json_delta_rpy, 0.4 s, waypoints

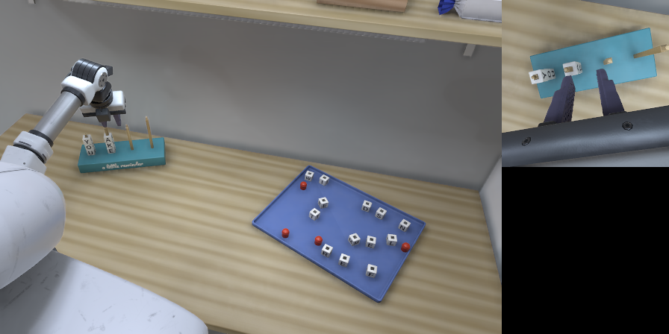R 824 420 166, 35 21 -91, 52 -86 0, 29. Base. Camera 91 -289 867, 69 26 -68, 36 -93 2

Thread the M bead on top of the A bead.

{"arm": {"position": {"x": -6.9, "y": -149.4, "z": -19.4}, "rotation": {"roll": -0.1, "pitch": -0.3, "yaw": 2.6}}}
